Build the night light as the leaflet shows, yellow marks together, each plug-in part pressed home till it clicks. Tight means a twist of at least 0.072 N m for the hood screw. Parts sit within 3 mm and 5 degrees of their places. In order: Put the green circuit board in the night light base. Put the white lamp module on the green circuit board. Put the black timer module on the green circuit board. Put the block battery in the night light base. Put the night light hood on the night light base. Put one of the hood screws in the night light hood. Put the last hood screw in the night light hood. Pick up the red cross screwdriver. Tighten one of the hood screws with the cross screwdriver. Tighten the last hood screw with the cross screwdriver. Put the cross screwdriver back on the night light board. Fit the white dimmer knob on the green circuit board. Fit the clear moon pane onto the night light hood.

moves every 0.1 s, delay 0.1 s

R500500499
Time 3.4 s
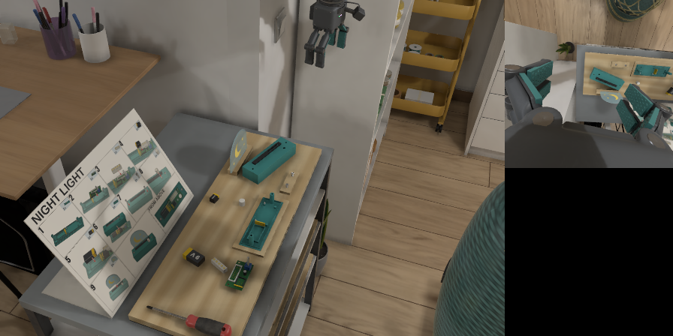C541 R544670554501600500446500416112e665621559

R497502493500502500500
R493506484500505500493
R487512472500509500500
R482516461500513500495e481488488
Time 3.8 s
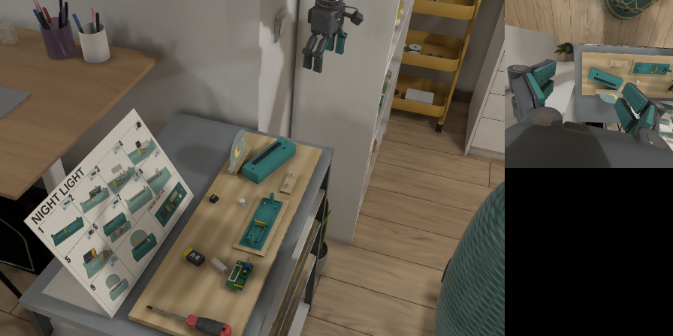C541 R542672550501600500442500419105e663620557

R479518454500514500500e477486486
R478519453500515500495e475485483
R479519453500515500500e473484481
R479519453499515501495e472485480
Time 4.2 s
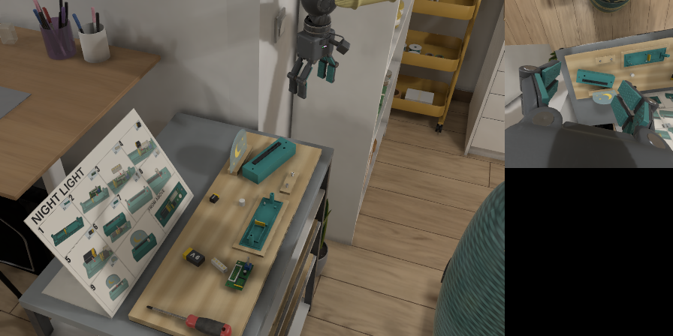C541 R533680531501600500425501433095e654614551

R479519453499515501500e471485478
R478519454499515501496e469486476
R478519453500515501500e468486474
R479519453500516500495e467487472
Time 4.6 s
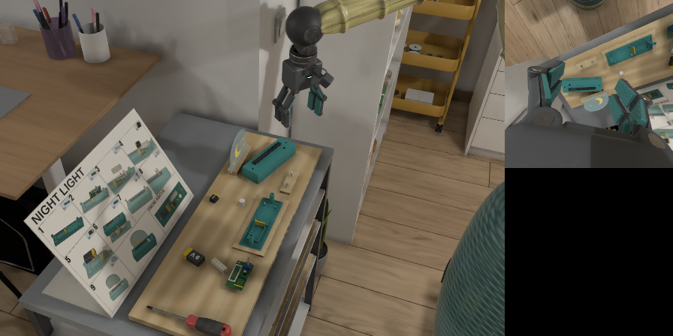C541 R524689511501600500412501452085e641607541

R479519453499515500500e467488470
R478519453499515501496e467490469
R478519453500515501500e467491467
R478519453500515501495e466492465
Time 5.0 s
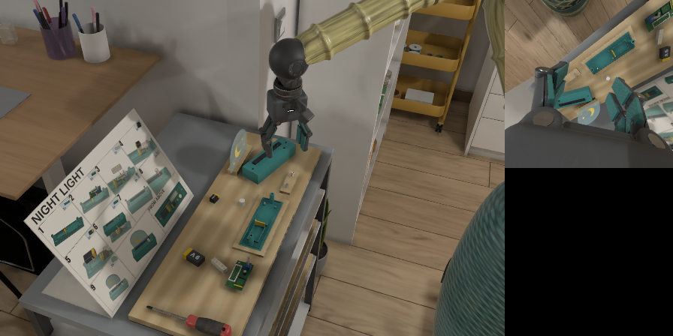C541 R515697490501600500404501473076e626601527

R478519453499515501500e467494464
R478519454499515501495e467496463
R479520454499516501500e467498461
R478519453499516501496e468499460
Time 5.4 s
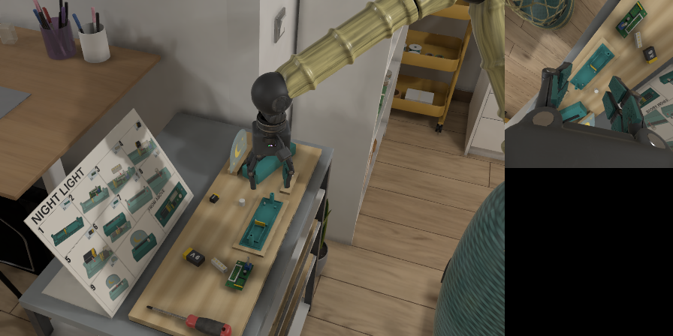C541 R506706470501600500400501496065e611599511

R478519453500515501500e468501459
R478519453500515501496e469503458
R479522454499515501500e470506458
R480525456499514500500e470509459
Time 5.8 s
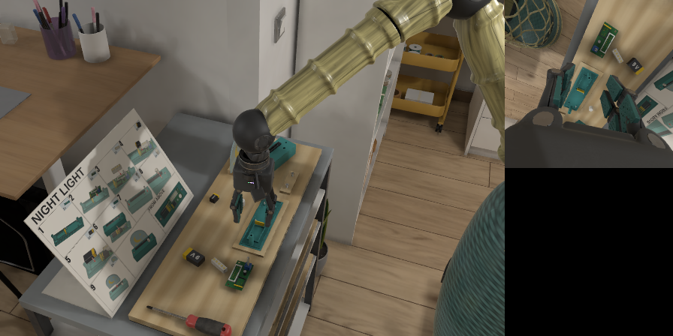C541 R497715450500600500402500519057e597599493

R483531465500511500500e472512466
R488536476500508501500e475514476
R493532487
R498523496499501501497
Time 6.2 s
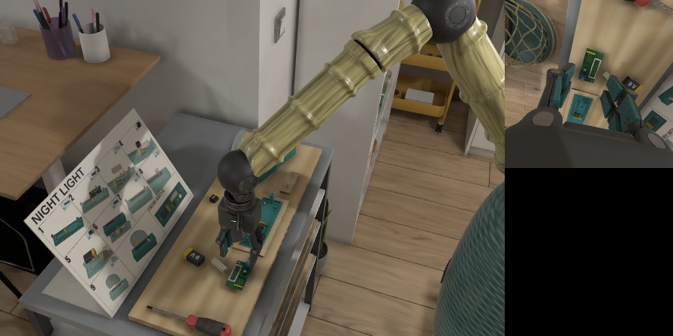C541 R491729436501600500406501534057e585604478

R500512500
R500504500
hold
hold
hold
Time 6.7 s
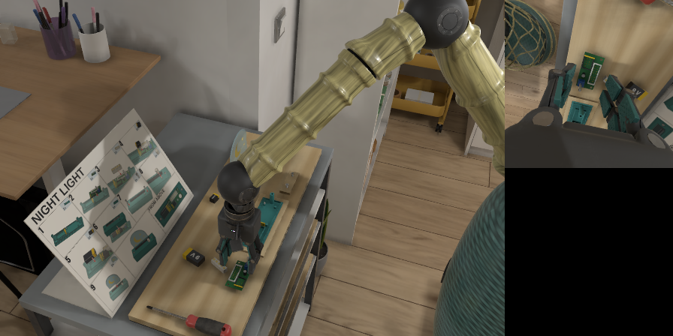C541 R491734436500600500406500534054e582606476

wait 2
R499506499500501500491
R499512498500501500490
R499514498
R500513500
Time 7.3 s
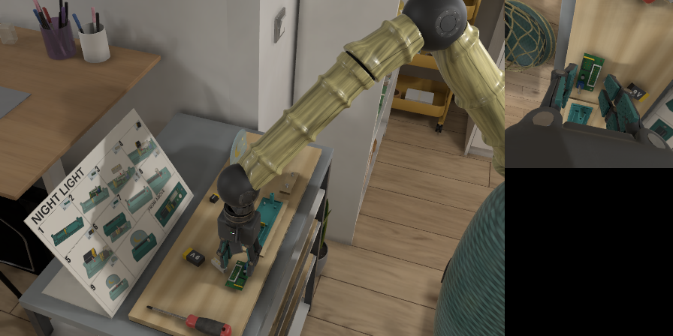C541 R491736435500600500406500535044e580607475

R501513500
R500513500
R500511500e494505500
R500509500e496504501
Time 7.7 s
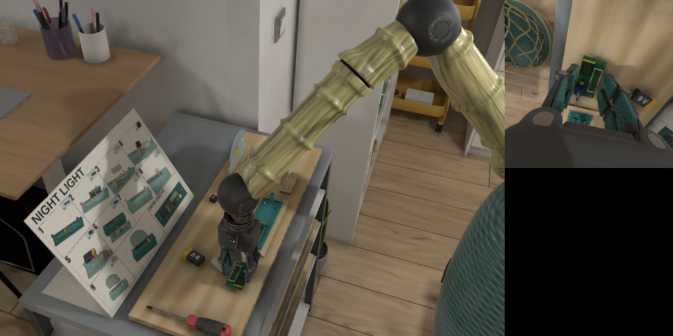C541 R491742435500600500406500535044e578609474

R500505500e498502500
Re499501500
hold
R501500500500500500460
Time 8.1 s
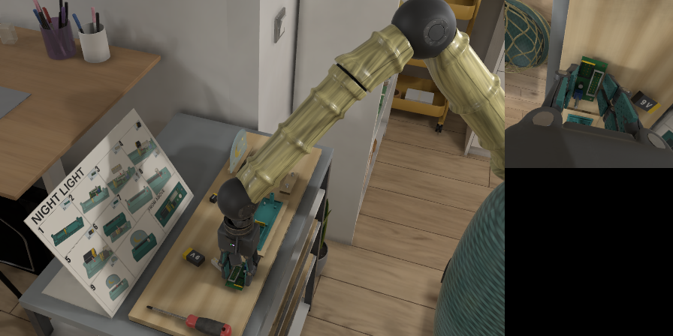C541 R490744435500600500406500535044e577610474

R500500500500500500460
R500500499500500500460
hold
hold
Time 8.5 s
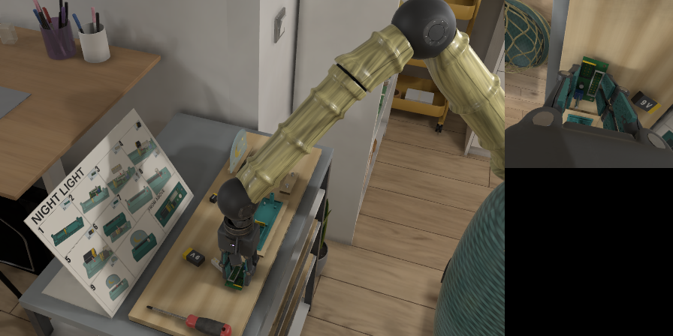C541 R491744435500600500406500535038e576610474

hold
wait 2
R500488501
R501475503
R505465513e520485513
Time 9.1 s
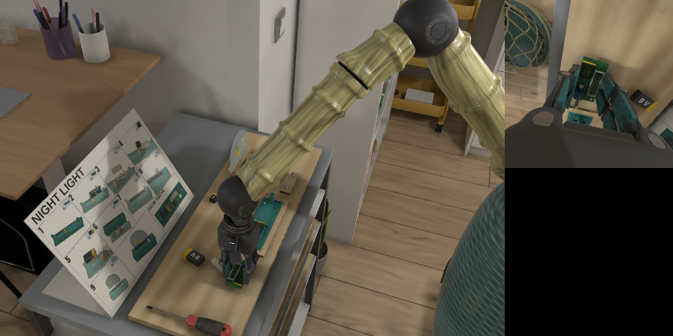C541 R490741436500600500406500535038e577610474

R509465525e525484522
R513474538e525486529
R515485545e523490531
R516494548e521493531
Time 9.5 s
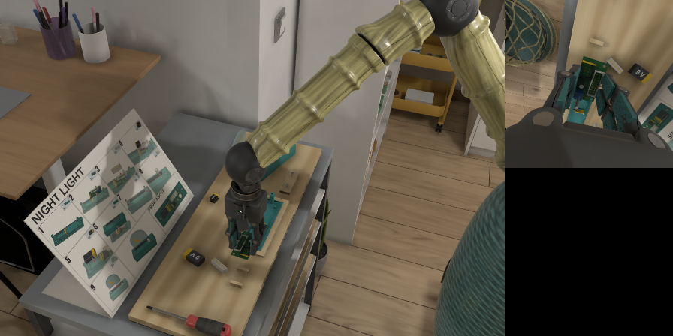C541 R495728448500600499406500535038e587603483

R516499549e519496530
R516500549e519497530
R516502549e519498529
R515506545e516500526
